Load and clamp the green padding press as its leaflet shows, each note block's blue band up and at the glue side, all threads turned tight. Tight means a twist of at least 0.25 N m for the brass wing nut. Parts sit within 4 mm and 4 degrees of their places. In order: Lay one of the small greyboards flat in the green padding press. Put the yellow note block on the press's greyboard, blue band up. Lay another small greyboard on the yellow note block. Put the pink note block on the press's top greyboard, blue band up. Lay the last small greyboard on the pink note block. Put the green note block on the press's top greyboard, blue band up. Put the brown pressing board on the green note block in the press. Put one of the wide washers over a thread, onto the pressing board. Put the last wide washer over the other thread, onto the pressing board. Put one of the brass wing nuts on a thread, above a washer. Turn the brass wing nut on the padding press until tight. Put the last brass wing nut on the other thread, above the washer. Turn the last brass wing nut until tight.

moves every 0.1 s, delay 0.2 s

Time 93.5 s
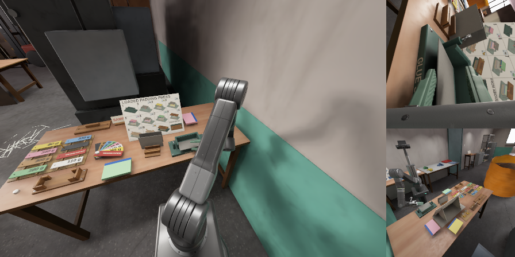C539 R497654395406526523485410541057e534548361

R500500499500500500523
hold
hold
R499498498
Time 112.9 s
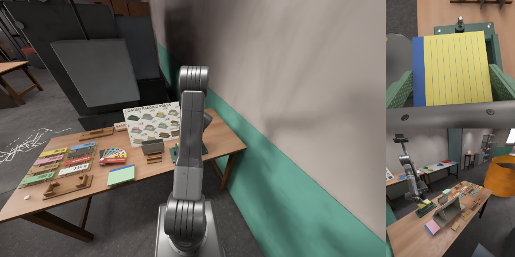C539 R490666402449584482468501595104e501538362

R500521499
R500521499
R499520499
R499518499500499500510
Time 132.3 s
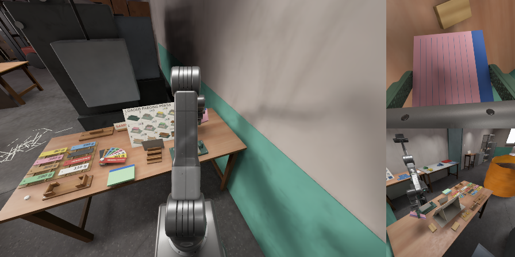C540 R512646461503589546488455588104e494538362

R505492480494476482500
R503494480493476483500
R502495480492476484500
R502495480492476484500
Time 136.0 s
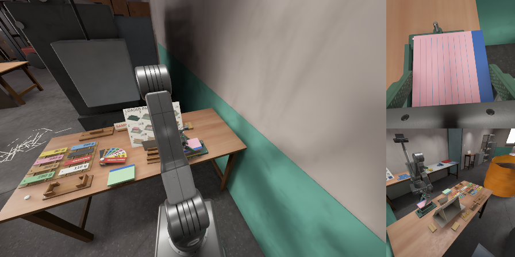C539 R498665405561577521532500405104e468536356

R501522498
R501519499500499500510
R500511499
R500503499
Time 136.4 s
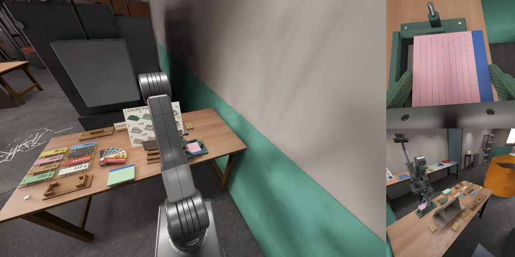C539 R498677404561577521532500405104e466546364

hold
R501499499501500501500
R501496499506500502500
R501494499511500504500
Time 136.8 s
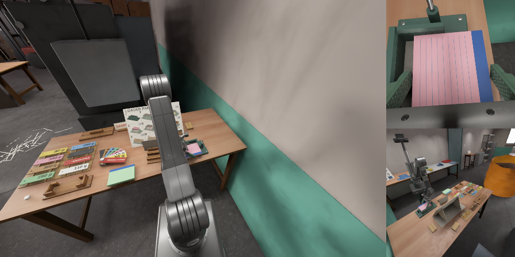C539 R497677405561577521533500406110e466546365

R501493498513500505500
R501493498512500504500
R500496498507500503500
hold
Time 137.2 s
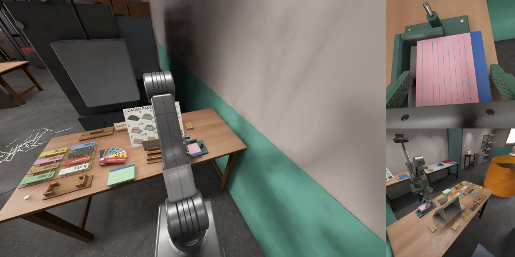C539 R498675404557576533532516407110e470544364

hold
R500499499500500500460
R500499499500500500460
R501499499500500500460
hold
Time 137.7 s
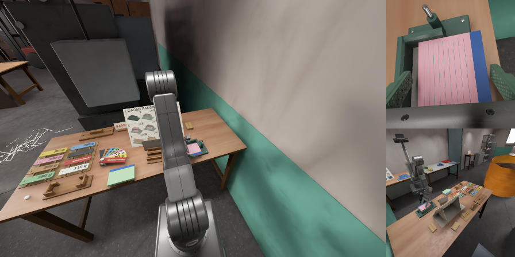C539 R497675404555575536532521407110e472543363

R500499499501500500460
R500499499501500500477
R500500499500500500500
hold
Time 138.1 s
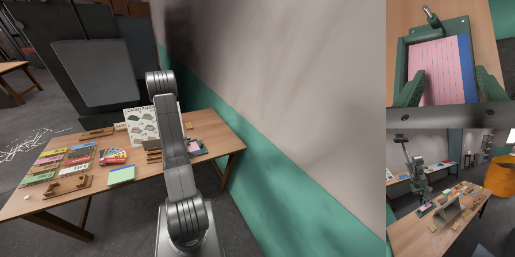C539 R497674404555575536532521408069e472542363

hold
hold
R502486496
R504473492500502500500
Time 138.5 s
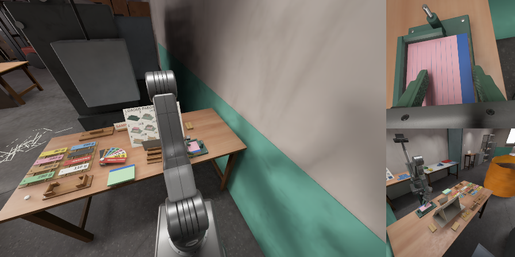C539 R497675404555575536532521408062e472543363

R508470489500510499500
R512475488499519498500
R512484489499525497500
R510492488498529497482
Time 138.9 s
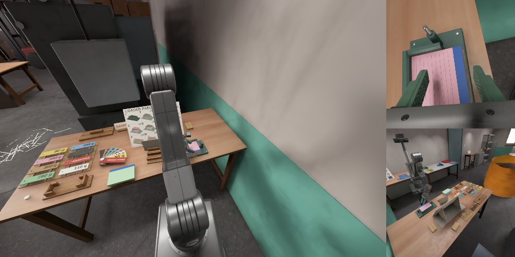C539 R501664400561575528519520404062e471535355

R506496489497531497500
R503496490497532498500
R499495491498532498500
R497495492497532498500
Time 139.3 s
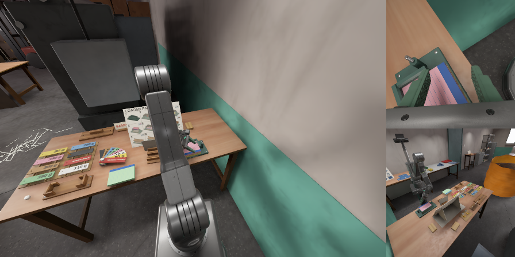C539 R504661397568573500482518403047e468536355

R495495493497531498500
R493496494497531499500
R490495495497531500500
R487495497497531500500
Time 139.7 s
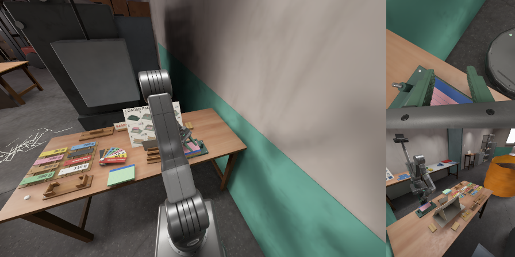C539 R502659393562571466440515421044e468541361

R485495498496531500500
R483495499496531500500
R480495501497531501500
R478495503497531501500
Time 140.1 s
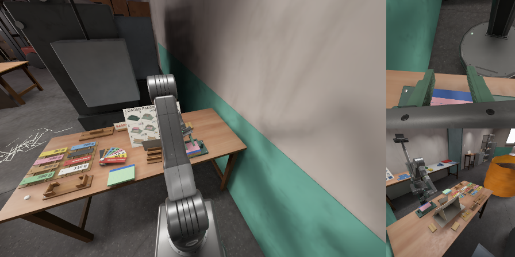C539 R496657393539568438411512456044e472547367

R475495504497531502500
R473495506498531502500
R471495507498531502500
R469495509498531503500
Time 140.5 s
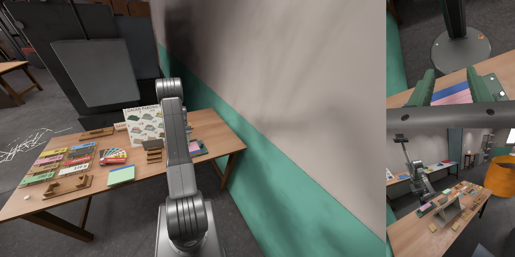C540 R485655394506566425400509500044e477551372

R466495511499531503500
R464495512499531503500
R463495514499531503500
R462495515500531503500
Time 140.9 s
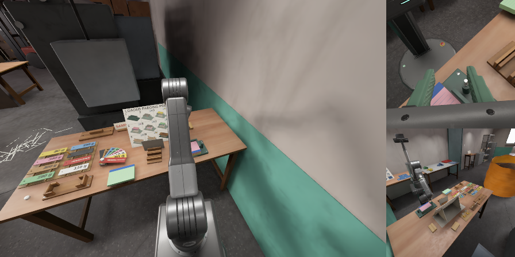C540 R471653399469563429410506544044e482552373

R460495517500531503500
R458495518501532504500
R456496520501532503500
R456495521501530503500
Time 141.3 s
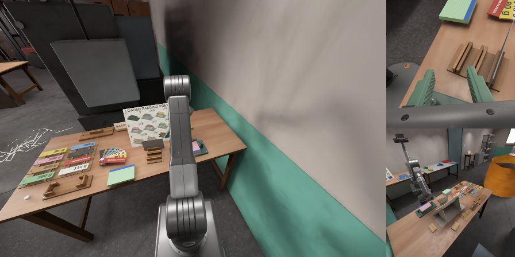C539 R454651407438560450439503579044e485549371

R462496519501525502500
R471498514501519501500
R484499507501511501500
hold
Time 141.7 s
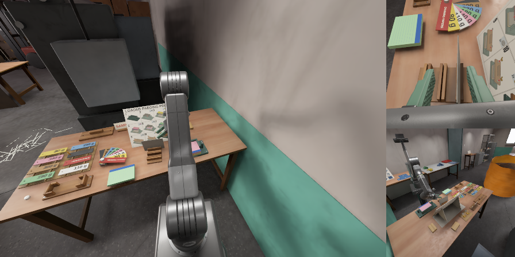C539 R437649416421558479475501597044e483544367

hold
hold
R493506497501500500486
R487513496
R486518496
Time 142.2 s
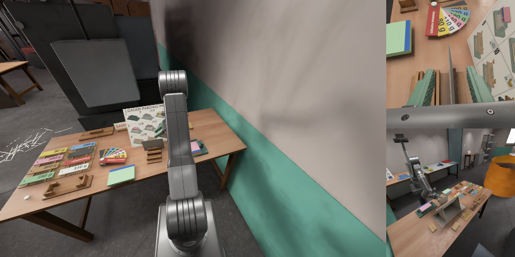C539 R434650417420557484481500598044e481543366

R488519496
R492518497
R495515497
R499508499
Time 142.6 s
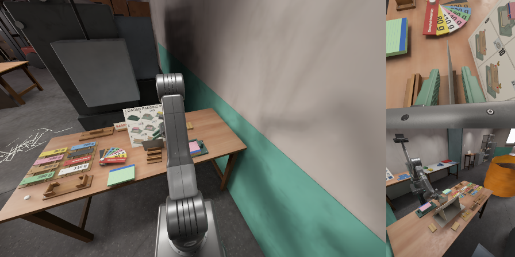C539 R429656416420557484481500598030e479547368

R500502499
hold
R500499499501500499470
hold
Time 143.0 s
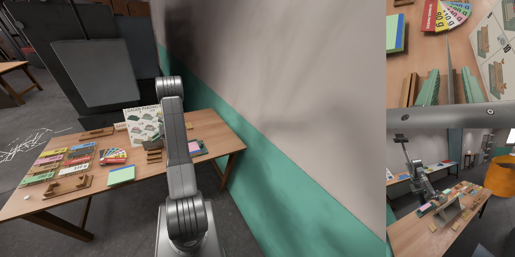C539 R428661415420557484481500598030e478549370

R501500499500500500500
R501500499
hold
hold
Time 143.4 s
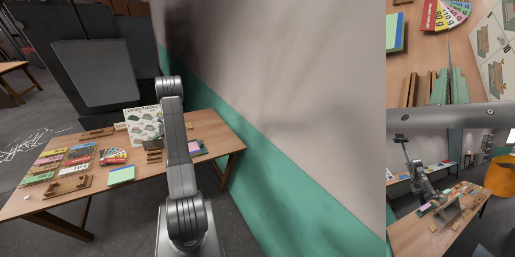C539 R428661416420558485481499598001e477549370

R500486499
R502472500501500500500
R510462505506499502500
R521460510513499504500
R536463512521498506500
